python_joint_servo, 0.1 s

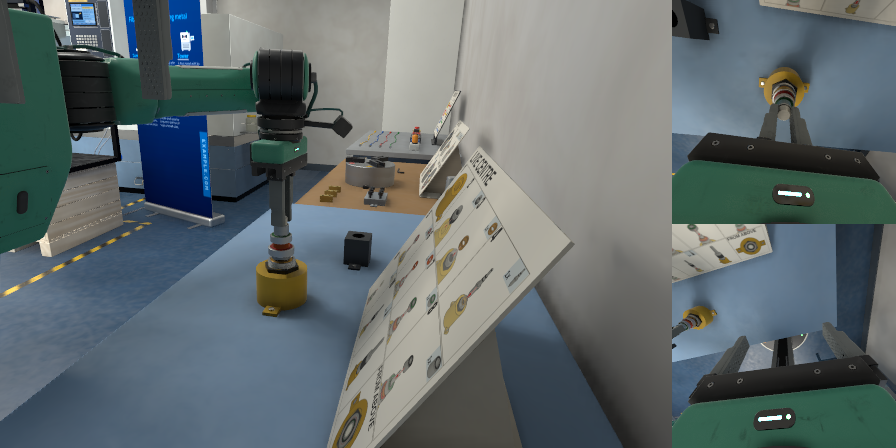R joints 117 34 -84 112 -61 101 -98, 446 -100 341, 0 -1 -100, 0 -100 1, 110. L joints 93 62 -86 131 95 -94 69, 427 260 145, 0 0 -100, 0 -100 0, 18. Torso joints 608. Base. Camera 665 -331 345, -23 92 -32, 97 26 4
right.servo_j([2.038, 0.592, -1.459, 1.961, -1.071, 1.758, -1.704])
right.gripper.move(0.110)
left.servo_j([1.620, 1.089, -1.508, 2.289, 1.657, -1.641, 1.204])
left.gripper.move(0.018)
torso.move(0.608)
base.move(0.000, 0.000, 0.000)

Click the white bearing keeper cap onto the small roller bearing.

right.servo_j([2.037, 0.593, -1.460, 1.962, -1.072, 1.757, -1.704])
left.gripper.move(0.000)
